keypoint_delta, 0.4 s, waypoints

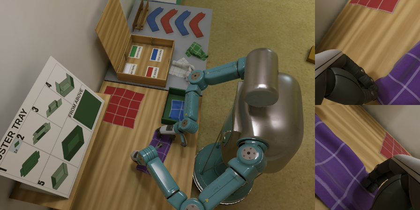R 41 1240 539, -5 100 2, -95 -6 31, 50, tips 15 9 123, 21 75 125, 4 75 125. L -77 1183 373, 24 96 -13, 84 -28 -46, 0, tips 14 -42 124, 22 -51 126, 4 -54 125. Base. Camera 1256, 0 85 52, 100 0 0

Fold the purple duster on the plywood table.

R496501501488499505512501497t500509501i500500500m500500500 L500500500504499498496501502t501497499i500503499m500500500 B499500500
